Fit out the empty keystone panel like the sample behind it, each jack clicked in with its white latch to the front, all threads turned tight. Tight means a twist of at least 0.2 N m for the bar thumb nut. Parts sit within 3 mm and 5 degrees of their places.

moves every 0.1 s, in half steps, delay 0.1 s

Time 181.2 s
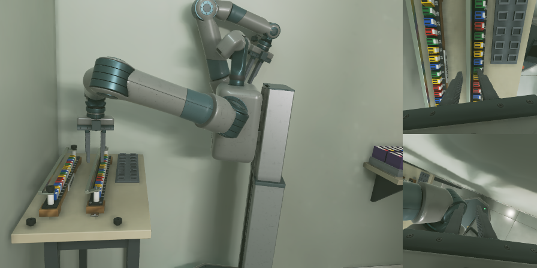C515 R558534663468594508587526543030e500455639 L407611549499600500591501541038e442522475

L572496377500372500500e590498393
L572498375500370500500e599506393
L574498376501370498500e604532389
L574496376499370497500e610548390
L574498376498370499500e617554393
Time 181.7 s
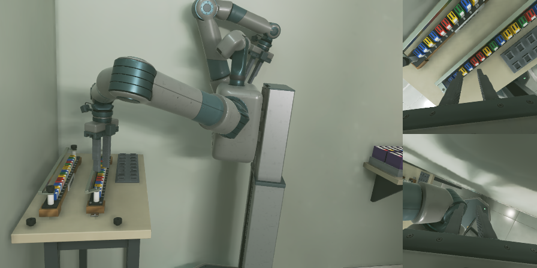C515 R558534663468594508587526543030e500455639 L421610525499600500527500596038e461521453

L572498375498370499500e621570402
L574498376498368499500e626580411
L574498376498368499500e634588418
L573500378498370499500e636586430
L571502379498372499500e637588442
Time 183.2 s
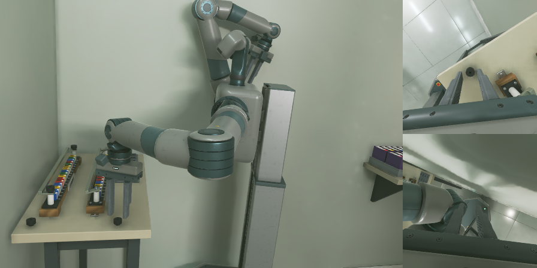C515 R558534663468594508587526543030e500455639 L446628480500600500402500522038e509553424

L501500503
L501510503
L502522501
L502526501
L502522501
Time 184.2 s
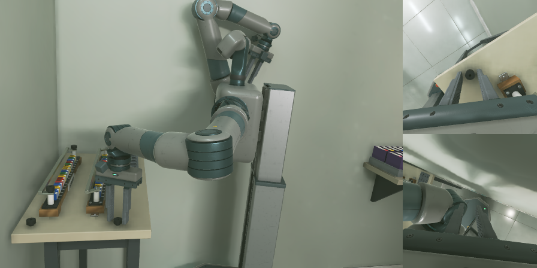C515 R558534663468594508587526543030e500455639 L446632480500600500402500522038e508554424

hold
hold
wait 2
L502486501
L502472501
L501444503500494500500
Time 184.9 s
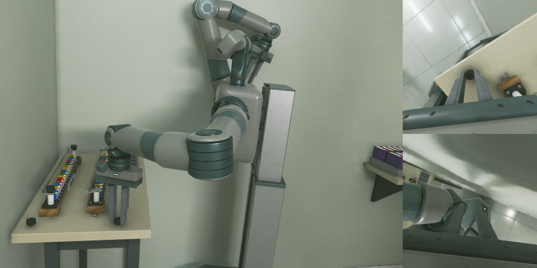C515 R558534663468594508587526543030e500455639 L446632480500600500402500522023e509554424

L501416503500488500500
L501394503498476499500
L500386504498468499500
L486402520498462499500
L466426536500462500500
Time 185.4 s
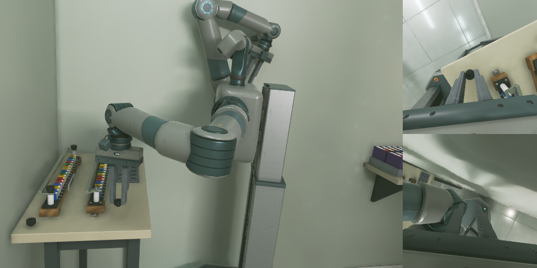C515 R558534663468594508587526543030e500455639 L446614480500600500400500509023e509552424

L441456558500460500500
L422478575500460500500
L413492583500458500500
L412500585500458500500
L424510574501464503500
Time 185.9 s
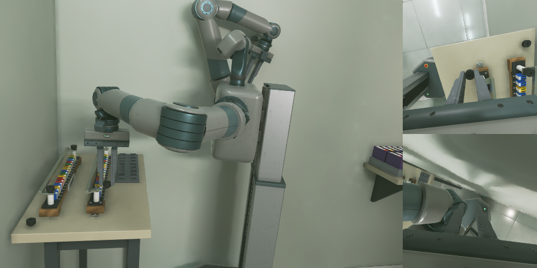C515 R558534663468594508587526543030e500455639 L432607492501600499402501481023e492541429

L441518558501474503500
L466518536501484503500
hold
hold
hold
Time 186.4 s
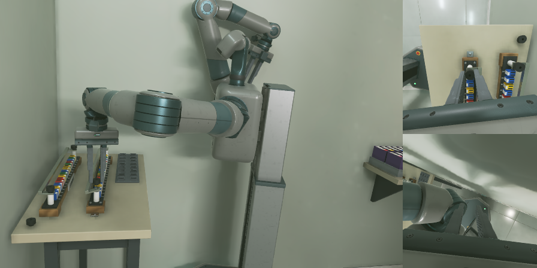C515 R558534663468594508587526543030e500455639 L423610501500600500406500466023e477536437

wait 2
L501504503
L502512501
L502518501
L502520501500508500500
L504516502500548500500
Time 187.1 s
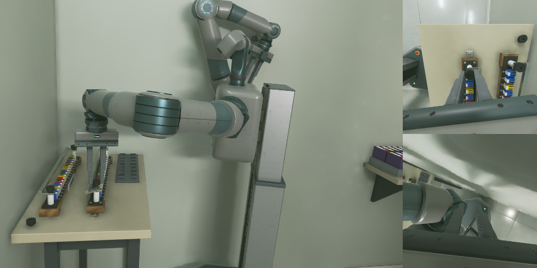C515 R558534663468594508587526543030e500455639 L422612501500600500406500466023e477537437

L504510502500594500500
L504504502500630500500e501504498
L504502502500646500500
L504502502500652500500
L504502502500652500500e500502500
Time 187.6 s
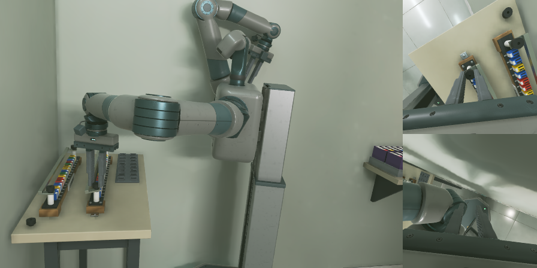C515 R558534663468594508587526543030e500455639 L423614501500600500403500525023e477538437

L504502502500654500500
L504502502500654500500
L504502502500654500500
L504502502500654500500e500502500
L504502502500654500500
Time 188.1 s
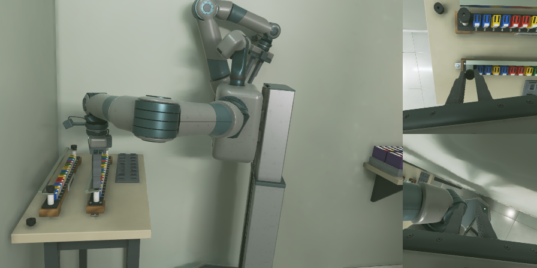C515 R558534663468594508587526543030e500455639 L423614501500600500474500597023e477539437

L504502502500654500500
L504502502500654500500
L502502501498654499500e498508499
L502502501498654499500
L502502501498654499500e497500501
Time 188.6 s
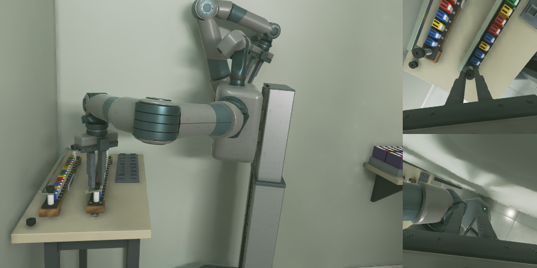C515 R558534663468594508587526543030e500455639 L423614501499600500572500569023e477540436

L502502501498652499500
L502502501498652499500
L502502501498654499500
L502502501498654499500e497502501
L502502501498654499500
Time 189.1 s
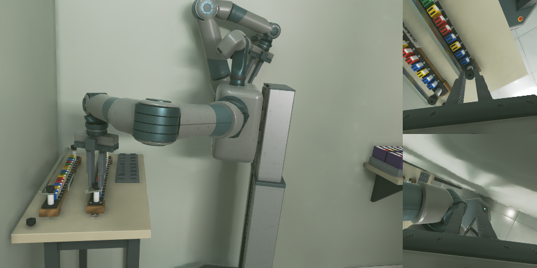C515 R558534663468594508587526543030e500455639 L423614501500600500596500471023e477541436

L502502501498654499500
L502502501498654499500e497500501
L502502501498654499500
L504502502498654499500
L504502502498654499500
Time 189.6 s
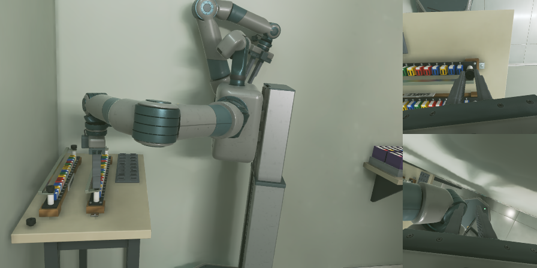C515 R558534663468594508587526543030e500455639 L423614501500600500521500402023e477542436

L502502501498652499500e498504499
L502502501500620500500
L502502501500574500500
hold
hold
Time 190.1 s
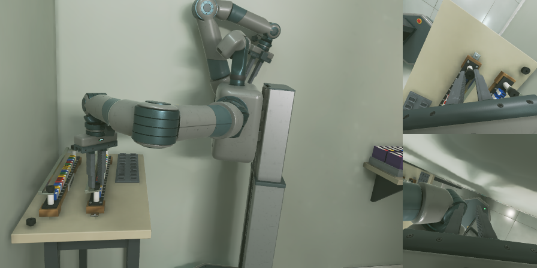C515 R558534663468594508587526543030e500455639 L423614501500600500436500424023e477542436

hold
hold
L502502501497452501510
L504500502497406501509e496496503
L503500504499366502500
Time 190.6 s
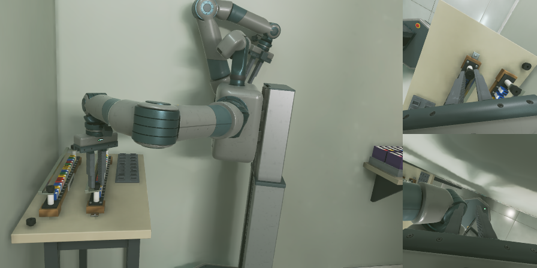C515 R558534663468594508587526543030e500455639 L423614501500600500435500424031e477543436

L503496504500352500500e499492502
L503496504500348500500
L502496501500346500500
L502498501500346500500e499494502
L502498501499346502500
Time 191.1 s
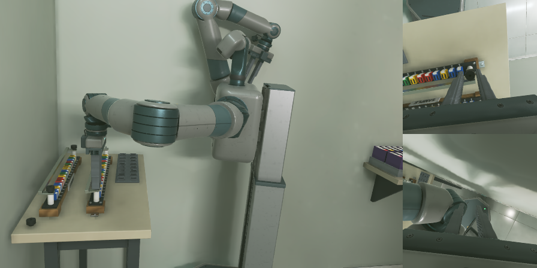C515 R558534663468594508587526543030e500455639 L423614501500600500527500404032e476542436

L502498501499348502500
L503496504499348502500e500496500
L504498502500348500500
L504498502500346500500
L502498501500346500500e499494502
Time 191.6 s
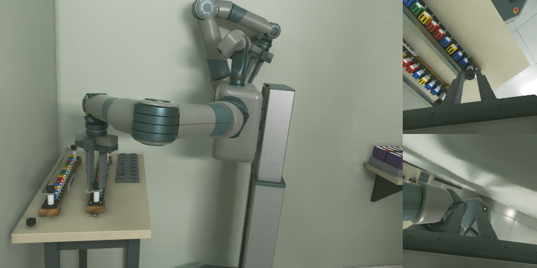C515 R558534663468594508587526543030e500455639 L423614501500600500597500477032e476541436

L502498501499346502500
L501496503499346502500
L501496503499346502500e499494502
L501496503499348502500
L502498501499348502500
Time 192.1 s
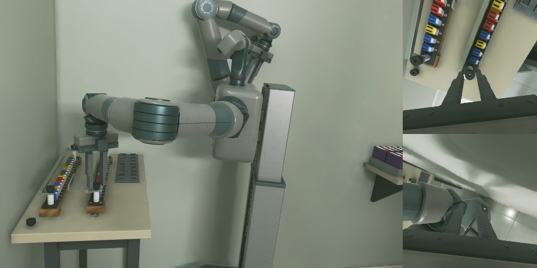C515 R558534663468594508587526543030e500455639 L423614501500600500567500575032e476540437

L504498502499348502500e499494502
L504498502500346500500
L502498501500346500500
L502498501500346500500e499494502
L502498501499346502500
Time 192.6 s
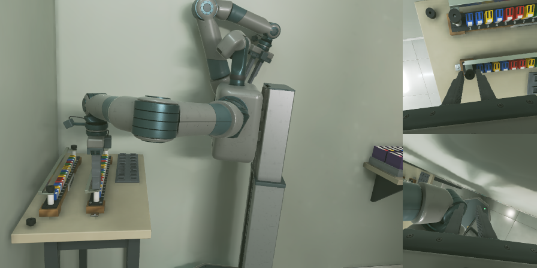C515 R558534663468594508587526543030e500455639 L423614501500600500467500594032e477539437

L502496501499346502500
L503496504499350502500e499494502
L504498502500386500500
L504498502500436500482
L502498501500510500500
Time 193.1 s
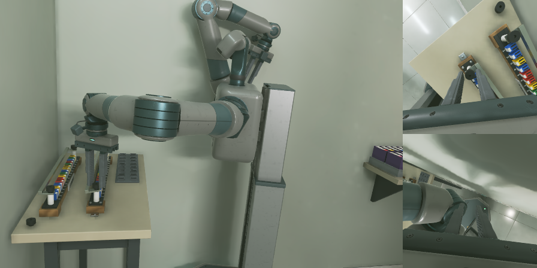C515 R558534663468594508587526543030e500455639 L423614501500600500402500521032e477538437

L501496503500576500500
L502498501500622500500e496502503
L502498501500644500500
L502498501500652500500
L502498501500654500500e496504503
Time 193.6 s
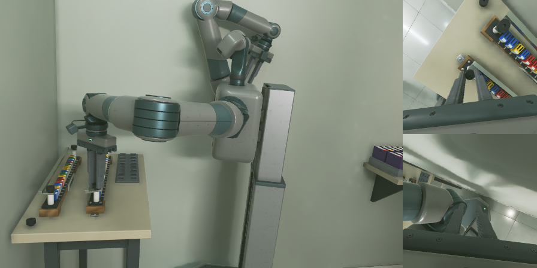C515 R558534663468594508587526543030e500455639 L423614501500600500420500560024e477539437

L502498501500654500500
L502498501500652500500
L502498501500652500500e496502503
L502498501500654500500
L502498501500654500500
